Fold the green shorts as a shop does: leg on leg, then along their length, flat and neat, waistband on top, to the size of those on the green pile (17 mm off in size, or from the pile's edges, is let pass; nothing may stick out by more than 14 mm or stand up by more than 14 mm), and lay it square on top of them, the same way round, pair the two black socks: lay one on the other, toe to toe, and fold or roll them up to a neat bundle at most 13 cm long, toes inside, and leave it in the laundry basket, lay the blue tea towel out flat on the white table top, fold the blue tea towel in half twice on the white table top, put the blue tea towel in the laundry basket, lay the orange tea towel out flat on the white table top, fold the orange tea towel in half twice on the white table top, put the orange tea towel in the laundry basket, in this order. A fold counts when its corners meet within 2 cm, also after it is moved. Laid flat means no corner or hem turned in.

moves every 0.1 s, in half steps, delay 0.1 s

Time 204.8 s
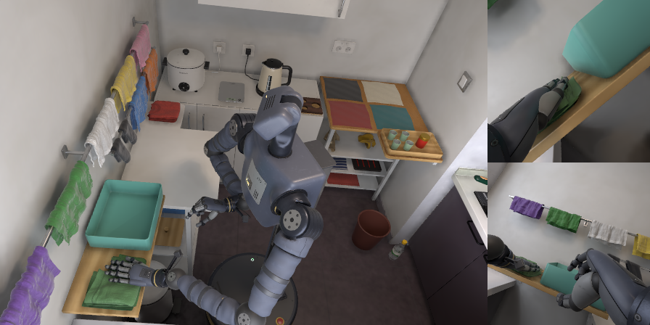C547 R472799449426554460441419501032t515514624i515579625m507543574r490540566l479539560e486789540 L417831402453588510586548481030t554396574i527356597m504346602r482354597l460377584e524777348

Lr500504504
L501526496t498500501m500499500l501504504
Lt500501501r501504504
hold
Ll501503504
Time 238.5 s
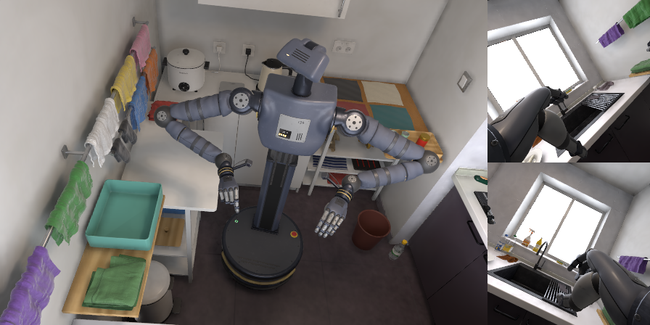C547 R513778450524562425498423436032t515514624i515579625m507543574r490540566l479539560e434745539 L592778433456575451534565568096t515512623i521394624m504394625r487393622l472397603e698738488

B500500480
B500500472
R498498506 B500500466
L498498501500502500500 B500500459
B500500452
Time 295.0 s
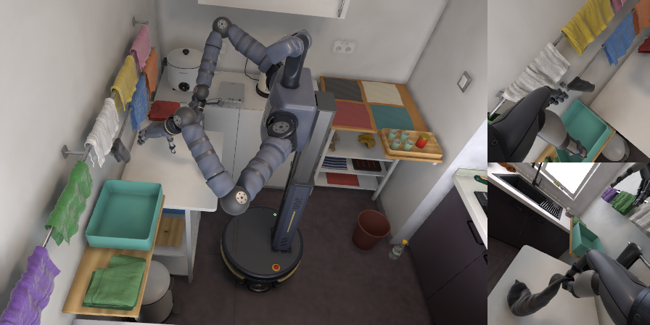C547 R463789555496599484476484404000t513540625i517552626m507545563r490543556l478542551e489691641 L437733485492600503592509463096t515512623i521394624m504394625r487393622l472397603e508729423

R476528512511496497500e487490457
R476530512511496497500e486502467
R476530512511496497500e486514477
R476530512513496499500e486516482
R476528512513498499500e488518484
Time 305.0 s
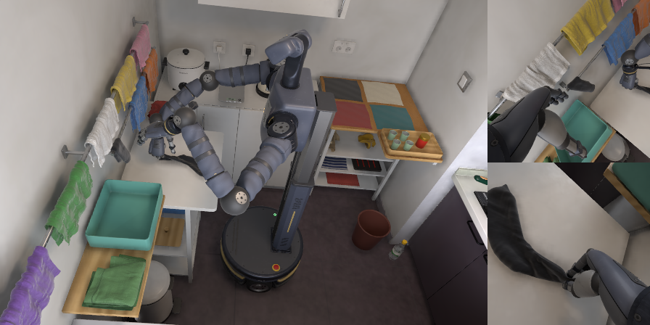C547 R421835569503590542493543410000t512540625i517552626m507545563r490543556l478542551e477740604 L437733485492600503592509463096t515512623i521394624m504394625r487393622l472397603e508729423

R500500492502500501500
R500502485504500499500e505514483
R498504483506500500500e506520477
R499504481506500500500e506518471
R499504481506500500500e506516464
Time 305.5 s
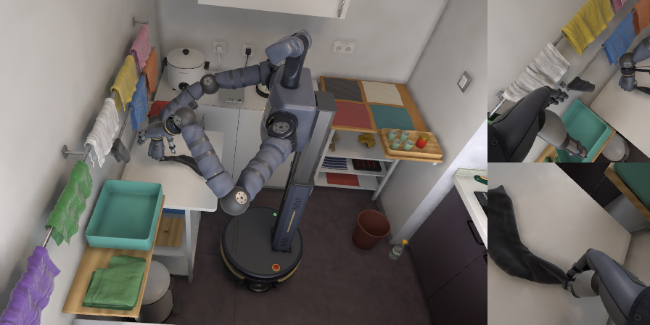C547 R421835566503589545493545411000t512540625i517552626m507545563r490543556l478542551e477742601 L437733485492600503592509463096t515512623i521394624m504394625r487393622l472397603e508729423

R498504479506500500500e512520464
R499504481506500500500
R500504485
R499502489504500501500
hold
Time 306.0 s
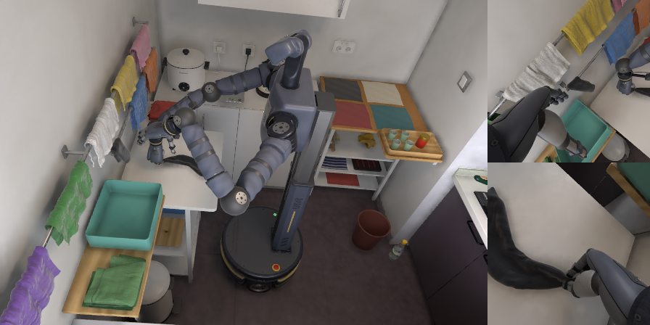C547 R421836562504587549494549413000t512540625i517552626m507545563r490543556l478542551e480747592 L437733485492600503592509463096t515512623i521394624m504394625r487393622l472397603e508729423

hold
hold
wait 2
R501498498498500499500t505525489i504476488m500500501l500500501
R501498496t504509496i501492496m500499504r500500503l501499503
R500498494496500499500t503488500i498515501m500498508r500498507l501498507
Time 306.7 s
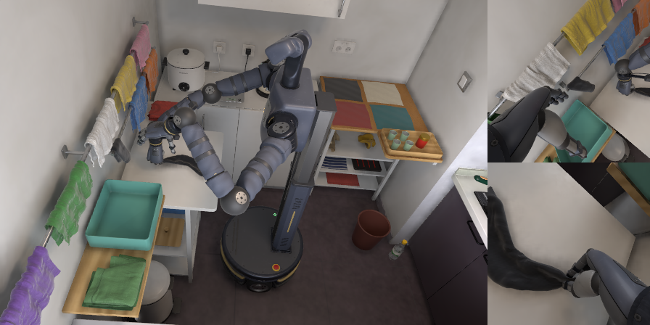C547 R421836561503587550493550414000t512540625i517552626m507545563r490543556l478542551e480747590 L437733485492600503592509463096t515512623i521394624m504394625r487393622l472397603e508729423

R500498492494498500500t503479500i498522500m500500506r500498505l500498505e502506509
R500498492494498500500t503477500i498523499m500500503r500499503e502504515
R500496494494500500500t500487500i499512499m500500502r500500502l500500502e499502512
R500496492494500500500t500496500i500503500m500500502r500500502e499502510
R501496490494500500500i500499500m500500504r500500502l501500502
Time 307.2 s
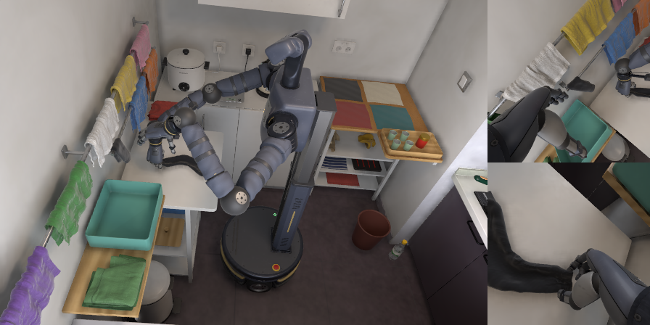C547 R421836559503589546494546411026t515519624i515575625m507544570r490541562l478539557e480748592 L437733485492600503592509463096t515512623i521394624m504394625r487393622l472397603e508729423

R501498490494500500500t500501500r500500502
R498496491
R499498496496500501500r500499501l500500501
R501498496r500499501
R500498500498500499500
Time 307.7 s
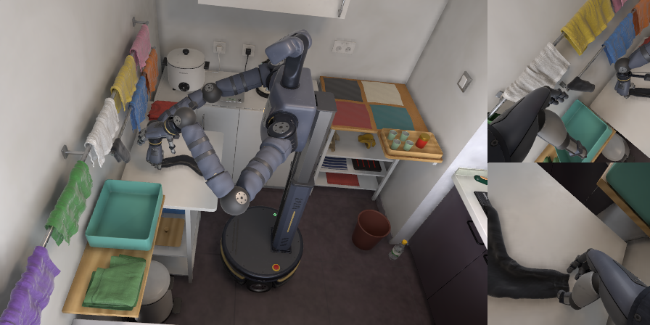C547 R421835556503591541494541409025t515519624i515574625m507544574r490541565l479539559e480748593 L437733485492600503592509463096t515512623i521394624m504394625r487393622l472397603e508729423

hold
hold
hold
R500500500
hold
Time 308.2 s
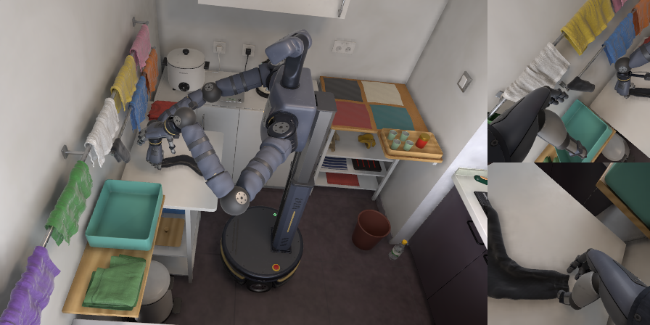C547 R421835556503591540494540409025t515519624i515574625m507544574r490540566l478539560e480748593 L437733485492600503592509463096t515512623i521394624m504394625r487393622l472397603e508729423

R501494498496502501500e498502522
R501486496489506501500e496498545
R504474495482510503500e490492568
R504466493478514504500e493488577
R506464493474516503500
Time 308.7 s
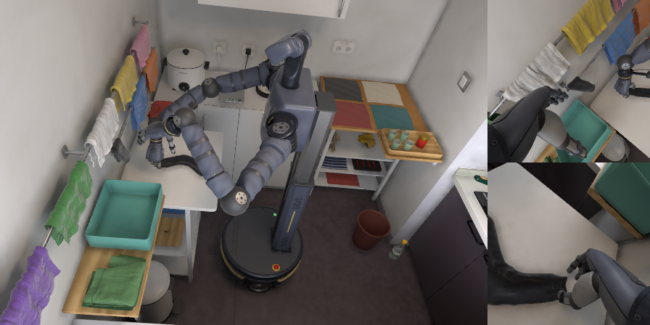C547 R421831555503595532489532406025t515519624i515574625m507544574r490540566l478539560e479748602 L437733485492600503592509463096t515512623i521394624m504394625r487393622l472397603e508729423

R505464495474516505500
R506462500475518508500
R506464502477520508500
R507466504477520508500
R507468504477520508500
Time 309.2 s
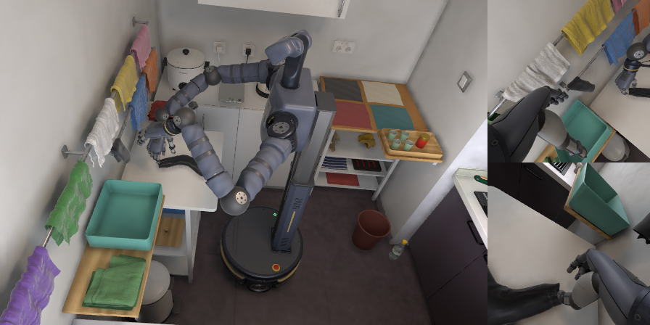C547 R422822553501600509472509405025t515519624i515574625m507544574r490540566l478539560e480744622 L437733485492600503592509463096t515512623i521394624m504394625r487393622l472397603e508729423

R507468504477522508500
R507468504477522508500
R507470504479520509500
R508474502481518509500
R506478502484516506500
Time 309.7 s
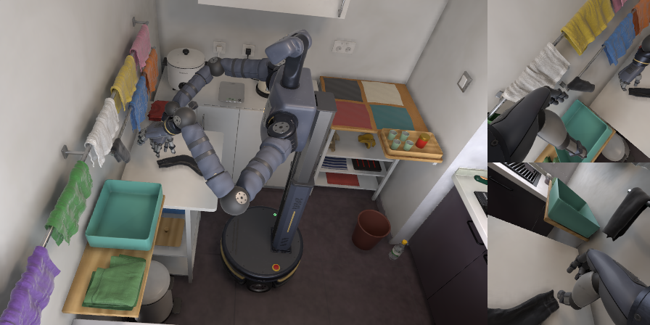C547 R424813554492599490454487412025t515519624i515574625m507544574r490540566l478539560e483741637 L437733485492600503592509463096t515512623i521394624m504394625r487393622l472397603e508729423

R506484502487512503500
R502492501493506502500
R502498501
hold
hold
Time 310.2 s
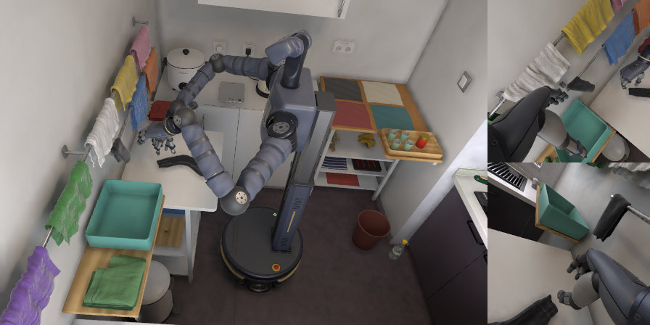C547 R425810553489598483448479417025t515519624i515574625m507544574r490540566l478539560e485739642 L437733485492600503592509463096t515512623i521394624m504394625r487393622l472397603e508729423

hold
hold
hold
hold
hold
R500500500
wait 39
Re498494499
Re495486496
Re483454485
Re481436480
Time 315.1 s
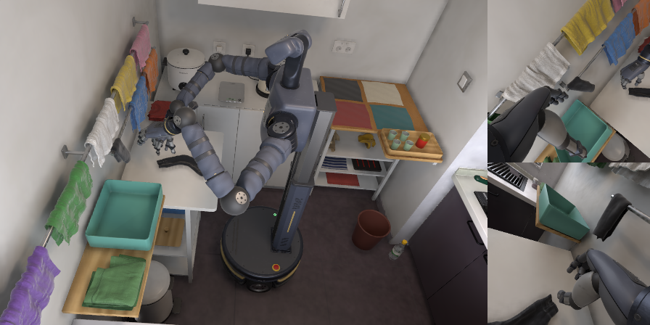C547 R425810553489598483448480417025t515519624i515574625m507544574r490540566l478539560e485738642 L437733485492600503592509463096t515512623i521394624m504394625r487393622l472397603e508729423

Re482442476
Re484456475
Re489470480
Re494476486
Re495482488
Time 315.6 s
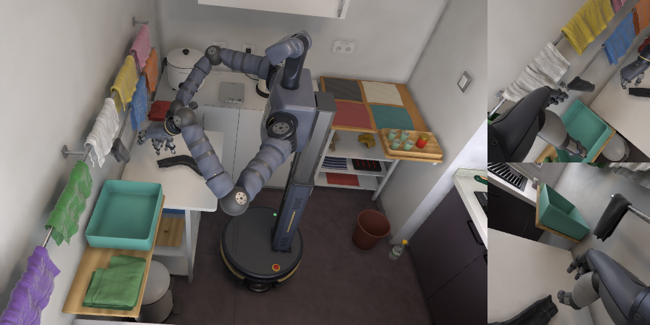C547 R424810553489598483448479417025t515519624i515574625m507544574r490540566l478539560e480725636 L437733485492600503592509463096t515512623i521394624m504394625r487393622l472397603e508730423

Re494486490
Re496492493
Re497492495
Re497492495
Re497494495 Le503496497
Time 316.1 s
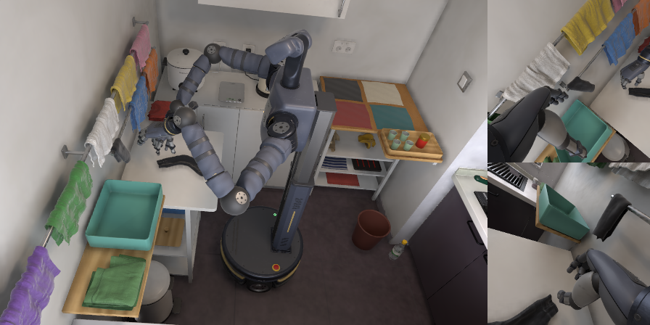C547 R424810553489598483448479417025t515519624i515574625m507544574r490540566l478539560e480721634 L437733485492600503592509463096t515512623i521394624m504394625r487393622l472397603e508729423

Le498506501
Re499496496 Le495508505
hold
Re499496496 Le500498500
hold
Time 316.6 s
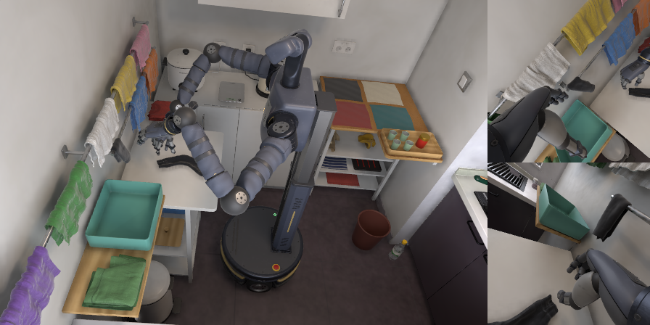C547 R424810553489598483448479417025t515519624i515574625m507544574r490540566l478539560e479720633 L437733485492600503592509463096t515512623i521394624m504394625r487393622l472397603e508730423

Re500498500
Re500500500
Re499494496 Le503498497
hold
Re499494496 Le500498500
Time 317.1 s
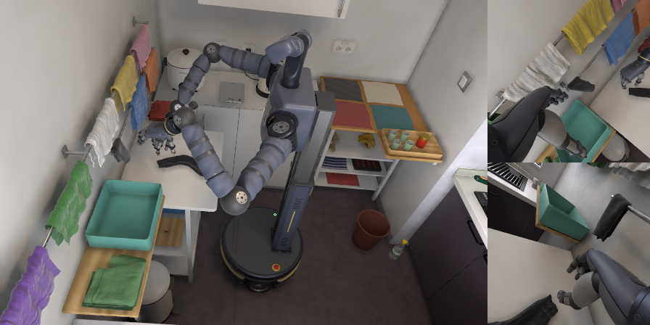C547 R425810553489598483448479417025t515519624i515574625m507544574r490540566l478539560e479719632 L437733485492600503592509463096t515512623i521394624m504394625r487393622l472397603e508729423

hold
Re500500500
Re500502500
R500500500498502499500t500502500i500498500e501502502
R500498500494508498500t500511498i501490498m500500498r500500499l501500499e504506509
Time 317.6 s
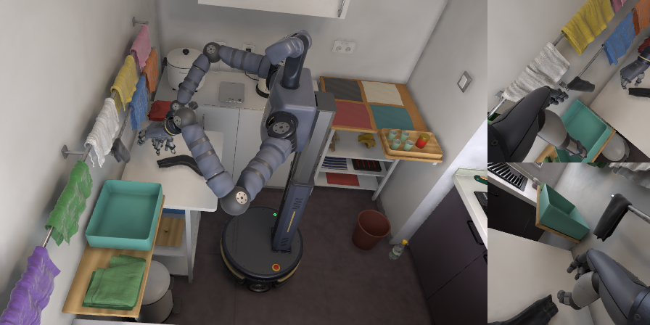C547 R425810553489598483448480417025t515519624i515574625m507544574r490540566l478539560e479719631 L437733485492600503592509463096t515512623i521394624m504394625r487393622l472397603e508729423

R499500502490516497500t500503500i500498500m499500500r500500501l501500500
R501500502488522497500t501511498i501491498m500500499r500500498l500500498e511528528 Le497502503
R499498502487526496500t500497501i500503501m500500501r500500501l500500501
R501500502485530494500m500500501l500500501
R501502502483530493500r500500501e521558537
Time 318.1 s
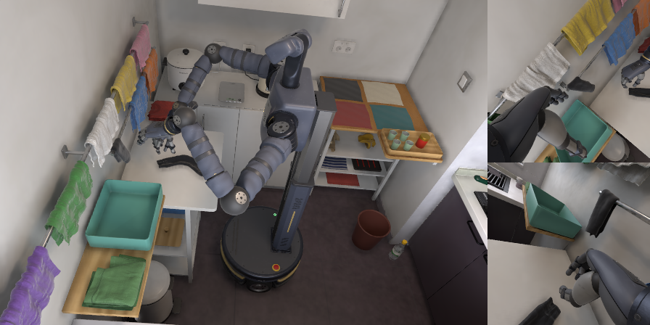C547 R424810553488596476436474428012t516528623i516567624m506544573r490540565l479539559e481723637 L437733485492600503592509463096t515512623i521394624m504394625r487393622l472397603e508729423

R498498499483530495500
R498498499485530496500
R498494499485530496500
R498494499485530494500
R498496499483530493500
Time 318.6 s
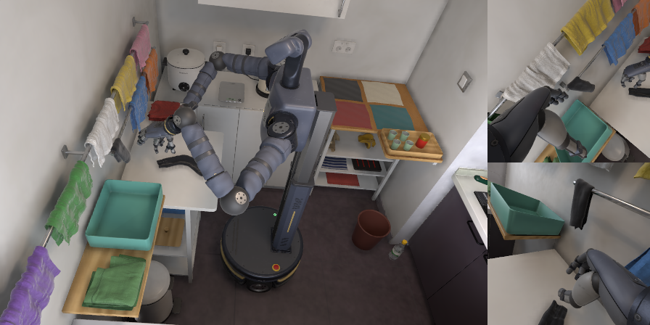C547 R424809553485593466417469453020t515523625i516571625m506544574r490540566l479539560e486738645 L437733485492600503592509463096t515512623i521394624m504394625r487393622l472397603e508730424

R496496499483528495500
R496496499485530496500
R497492497485530496500
R497492497485530496500
R497494497485530496500
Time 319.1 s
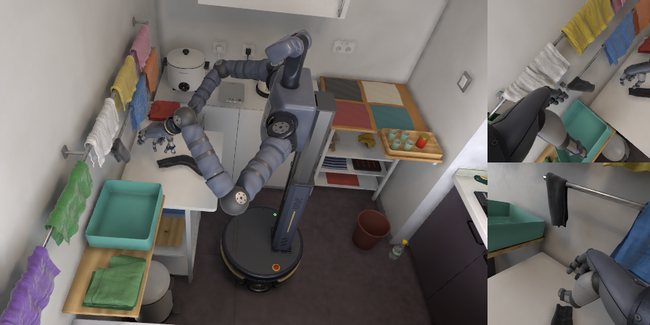C547 R423808552479588458407469482020t515523625i516571625m506544574r490540566l479539560e491750646 L437733485492600503592509463096t515512623i521394624m504394625r487393622l472397603e508730424

R497494495483530495500
R495492495483528493500
R495490495485528494500
R495490495485530496500
R495492495485530496500e501522480
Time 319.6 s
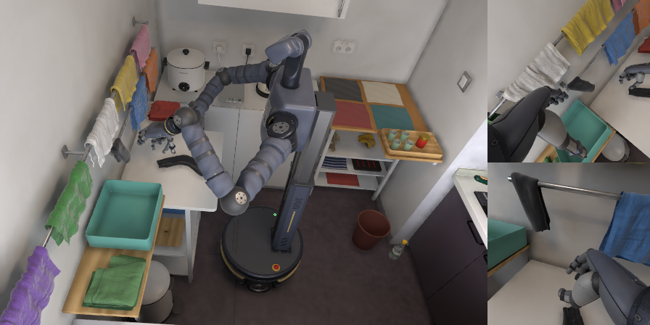C547 R421805551472583452404474512020t515523625i516571625m506544574r490540566l479539560e494759643 L437733485492600503592509463096t515512623i521394624m504394625r487393622l472397603e508730424

R493492494485530496500
R493490494485530494500
R493490494485530494500
R494490492485530494500
R494490492485530496500
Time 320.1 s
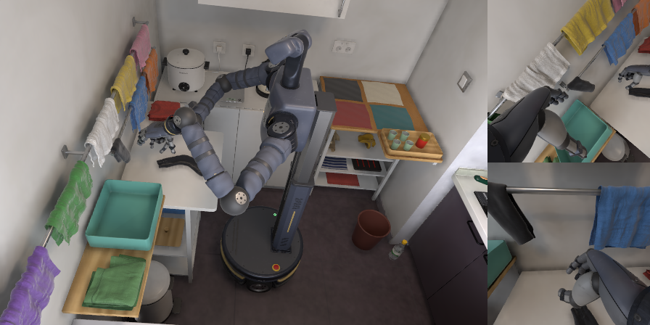C547 R419803550462577449411483541020t515523625i516571625m506544574r490540566l479539560e495765637 L437733485492600503592509463096t515512623i521394624m504394625r487393622l472397603e508730424

R492488492485530496500
R492488492485530496500
R492488492485528494500
R490486491484524498500
R489484489481516503500
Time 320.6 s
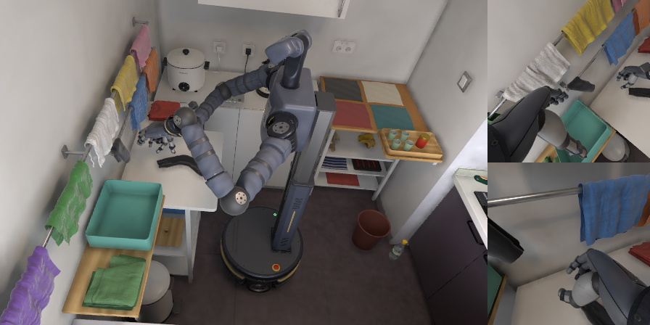C547 R417799547452572450425495566020t515523625i516571625m506544574r490540566l479539560e494770627 L437733485492600503592509463096t515512623i521394624m504394625r487393622l472397603e508730424

R485482486478506511500
R479474478478498519500
R473468472477492523500
R466468466477490523500
R462472465475490522500
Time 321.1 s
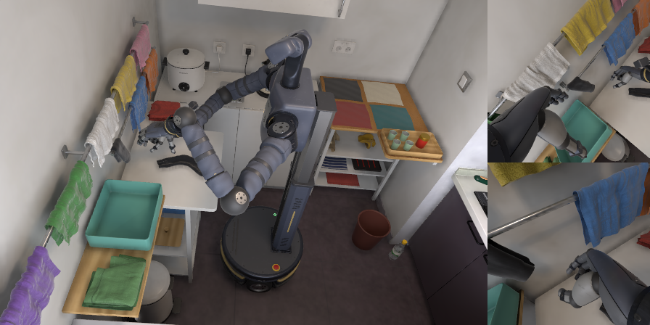C547 R411793542443556440428500569020t515523625i516571625m506544574r490540566l479539560e495773623 L437733485492600503592509463096t515512623i521394624m504394625r487393622l472397603e508730424

R458480464475492524500e499506475
R458490465480494519500
R457496469491496510500
R459500476
R465502482
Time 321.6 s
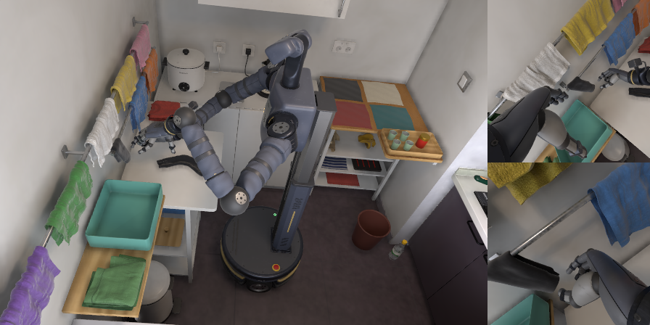C547 R400788532440534428423500564020t515523625i516571625m506544574r490540566l479539560e494774615 L437733485492600503592509463096t515512623i521394624m504394625r487393622l472397603e508730424

R478502488
R491500495
hold
hold
hold
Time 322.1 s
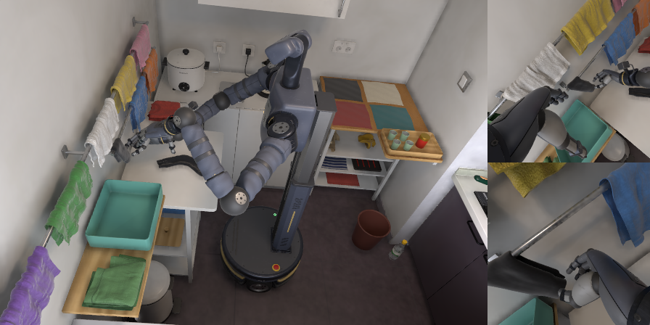C547 R395788529440534428423500564020t515523625i516571625m506544574r490540566l479539560e492772610 L437733485492600503592509463096t515512623i521394624m504394625r487393622l472397603e508730424

hold
hold
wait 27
R499500496
R498500491
R497500487
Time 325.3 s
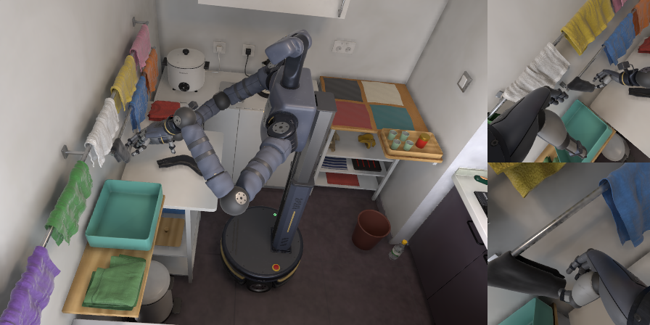C547 R395788529440534428423500564020t515523625i516571625m506544574r490540566l479539560e492772610 L437733485492600503592509463096t515512623i521394624m504394625r487393622l472397603e508730424

R498500485e494492486
R497500481
R497498481
R497498481
R498498483
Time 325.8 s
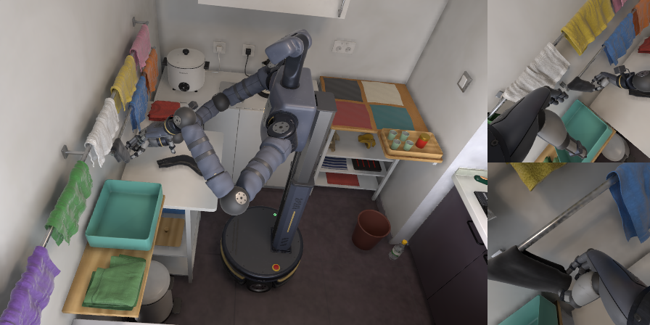C547 R394788524440534428423500564020t515523625i516571625m506544574r490540566l479539560e491771606 L437733485492600503592509463096t515512623i521394624m504394625r487393622l472397603e508730423

R497500487501500498500
R499500489
hold
hold
hold
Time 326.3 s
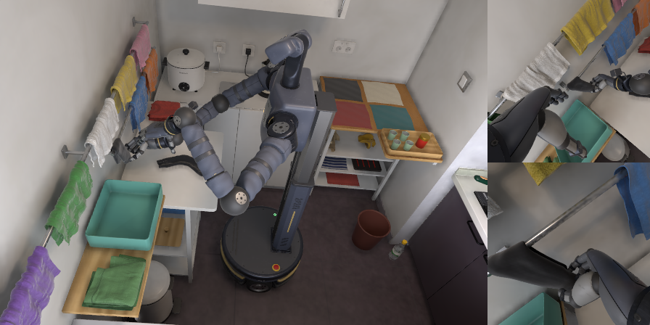C547 R394788521440535428423500564020t515523625i516571625m506544574r490540566l479539560e491770602 L437733485492600503592509463096t515512623i521394624m504394625r487393622l472397603e508730423

Rt500502500
Rt500506500i499496500
R499500502499500502500
Rt500505500i500496500
Rt500505500i500495500
hold
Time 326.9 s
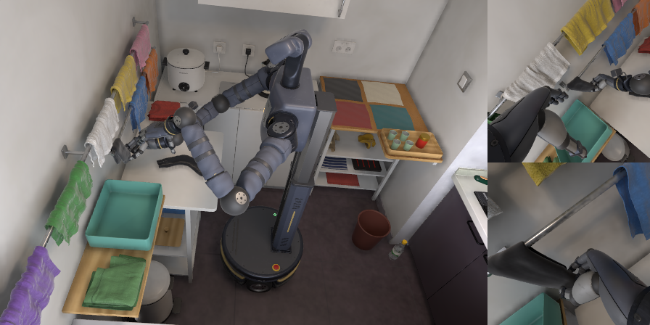C547 R394788521440534428423500564013t515528625i515568625m506544574r490540566l479539560e491771602 L437733485492600503592509463096t515512623i521394624m504394625r487393622l472397603e508730423

Rt500504500i500495500
Rt500505500i501495500
Rt500505500i501495500
Rt500505500i501495500
Rt499505500i500495500
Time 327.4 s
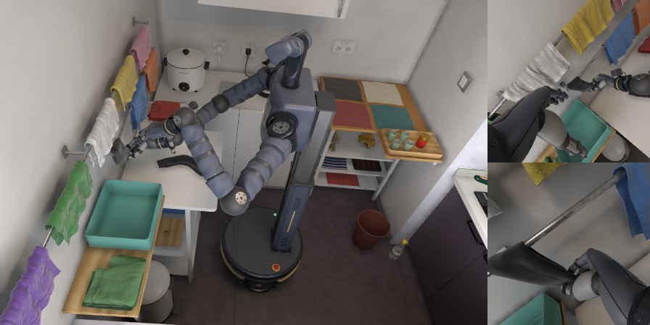C547 R394788521440534428423500564002t515535625i516561625m506544574r490540566l479539560e491771602 L437733485492600503592509463096t515512623i521394624m504394625r487393622l472397603e508730423

Rt499505500i500495500
Rt500505500i500495500
Rt500506500i500495500
Rt500506499i501494499
Rt500507499i501492498
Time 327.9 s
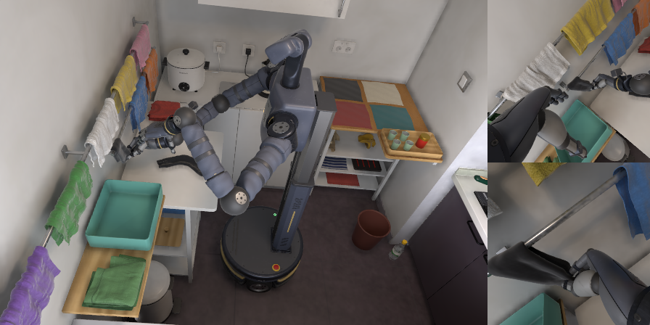C547 R394788521440534428423500564000t515540625i516556626m506544574r490540566l479539560e491771602 L437733485492600503592509463096t515512623i521394624m504394625r487393622l472397603e508730423

Rt501506498i501493498
Rt502516494i503484494m500500498r500500498l500500498
Rt503528489i505473488m500500497r500500497
Rt503534486i506470485m500500497r500500497l501500497
Rm500500497r500500497
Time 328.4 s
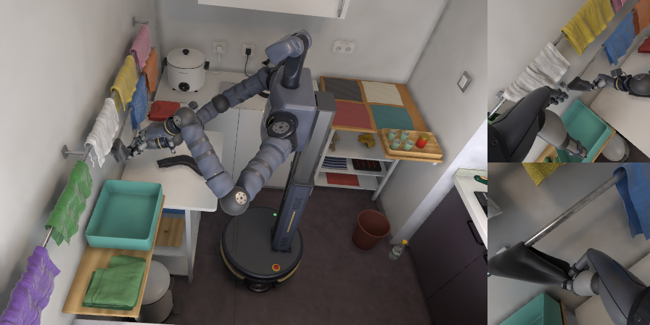C547 R394788521440534428423500564000t515539626i517552626m506544572r490540564l478539558e491771602 L437733485492600503592509463096t515512623i521394624m504394625r487393622l472397603e508730423

Rm500500497r500500497l501501497
Rm500500497r500500497
Ri506469485m500500497r500500497l500500498
Rm500500497r500501497l500500498
Rm500500497l500500498
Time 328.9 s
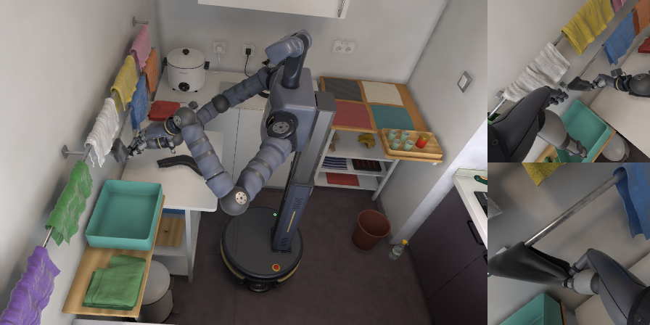C547 R394788521440534428423500564000t515541626i516554626m506544568r490540560l479540555e491771602 L437733485492600503592509463096t515512623i521394624m504394625r487393622l472397603e508730423

Rm500500497r500501498l500501498
Rr500501498l500501498
Rm500501498
Rr499501499l500501499
Rr499501499
hold
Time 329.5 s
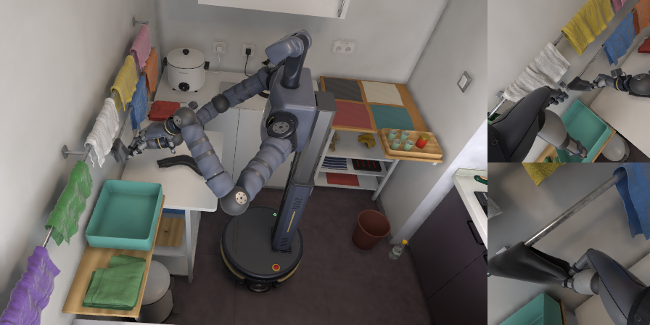C547 R394788521440534428423500564000t515541626i516554626m506545563r490542556l478542551e491771602 L437733485492600503592509463096t515512623i521394624m504394625r487393622l472397603e508730423

Rr500501499
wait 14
R510498503503504497500
R521496506506508493500
R535496510509512490500
R542496512511516489500e503504505
R547494511512518487500e502502501
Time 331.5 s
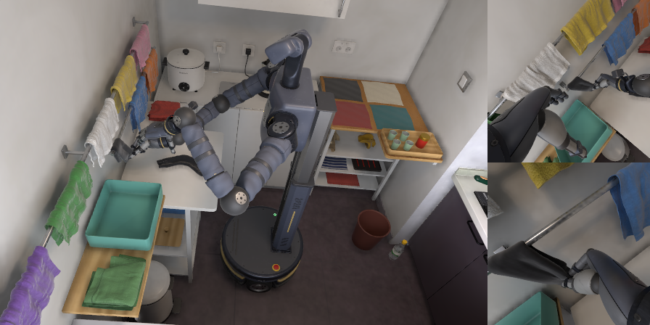C547 R398788523438539433427500568000t515541626i516554626m506545563r490543556l478542551e492772603 L437733485492600503592509463096t515512623i521394624m504394625r487393622l472397603e508730423

R547494511514518485500e502504492
R543496510515518483500e499500487
R539494509514518485500e493490488
R531492509517508492500e490488499
R525494509521496498500e492490512
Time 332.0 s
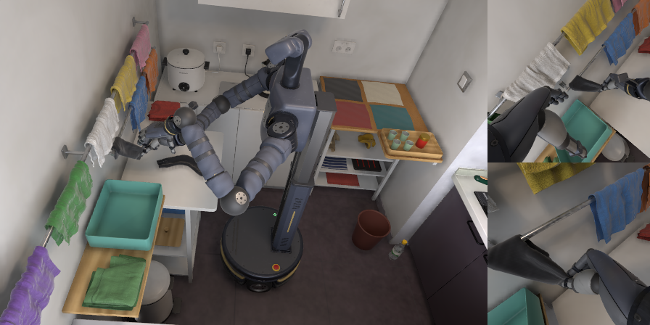C547 R409787526434555449439500579000t515541626i516554626m506545563r490543556l478542551e492771602 L437733485492600503592509463096t515512623i521394624m504394625r487393622l472397603e508730423

R522494512522490502500
R520494512522486504500
R518492509522484504500
R517492507524484503500
R515492504524486503500
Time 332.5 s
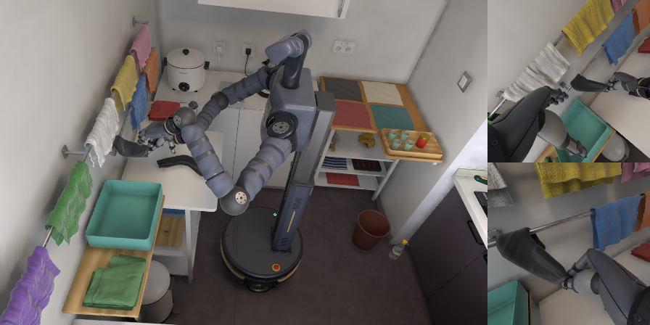C547 R415786529437564455432484572000t515541626i516554626m506545563r490543556l478542551e490769607 L437733485492600503592509463096t515512623i521394624m504394625r487393622l472397603e508730423

R515492506524486504500
R515490506522484504500e489482524
R512490508522484502500e487478523
R511490507522486502500
R511490505524486504500
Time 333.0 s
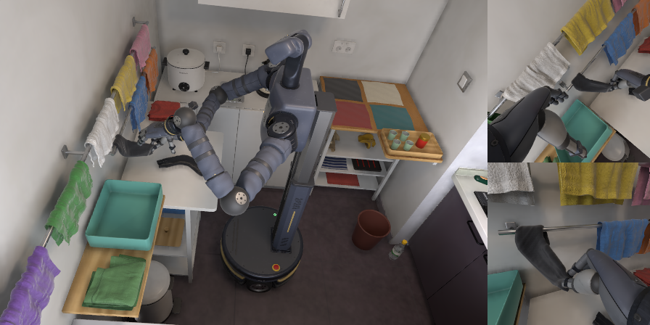C547 R419783531441571462424467556000t515541626i516554626m506545563r490543556l478542551e488765613 L437733485492600503592509463096t515512623i521394624m504394625r487393622l472397603e508730423

R513492506524484504500
R511490505524484504500
R511488505522484502500
R513490506522484502500
R513488506522486504500e489472518
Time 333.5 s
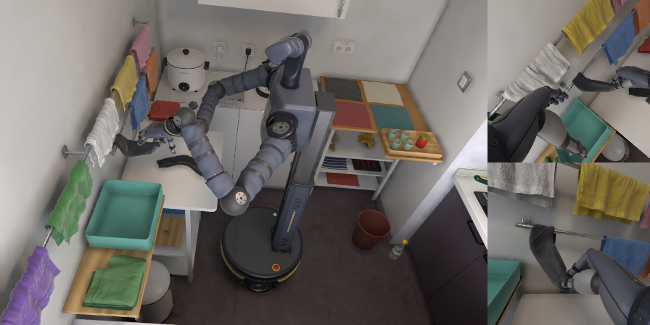C547 R422781533443576470419454537000t514541626i516554626m506545563r490543556l478542551e486761618 L437733485492600503592509463096t515512623i521394624m504394625r487393622l472397603e508730424

R513490506524486504500
R513488506524484504500
R513488506522484502500
R514486508522486502500
R516486509524486504500
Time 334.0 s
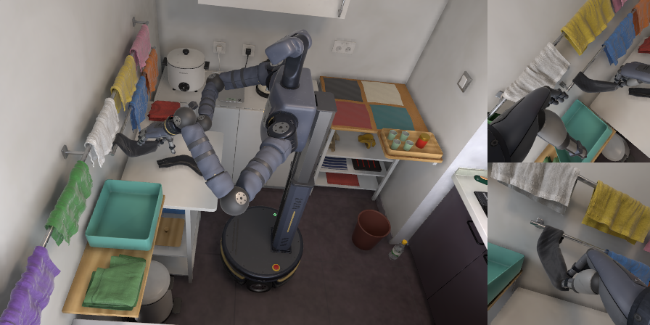C547 R426778535444580478417446515000t514541626i516554626m506545563r490543556l478542551e483754622 L437733485492600503592509463096t515512623i521394624m504394625r487393622l472397603e508730424

R518488509524484504500
R520488510522484502500
R522488510522486502500e495470519
R520486512520486503500e495470517
R512492508e498482514
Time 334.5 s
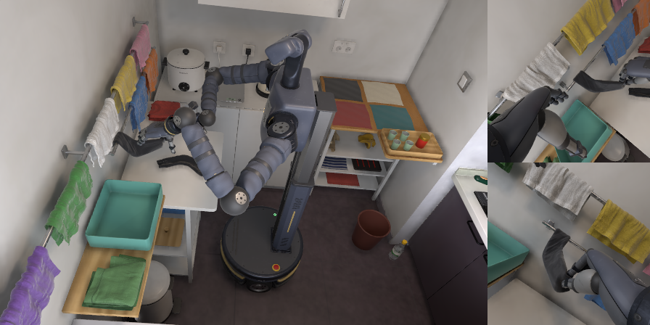C547 R431775538444582488419442491000t514542626i516554626m506545563r490543556l478542551e482748627 L437733485492600503592509463096t515512623i521394624m504394625r487393622l472397603e508730423

hold
R502500501500500500500
hold
hold
R514490508500494500500
